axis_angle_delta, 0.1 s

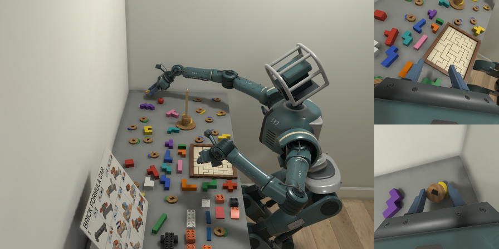R 715 -547 40, 75 -1 -66, -1 -100 0, 53. L 418 234 116, 24 -66 -71, -94 -34 0, 62. Base. Camera 525 1710 1135, -1 -87 -50, -100 -1 3

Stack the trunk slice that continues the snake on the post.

right position: -2.1 3.1 3.3; rotation: 0.03 0.01 1.00 7.4; gripper: 4.3
left position: 0.0 0.0 0.0
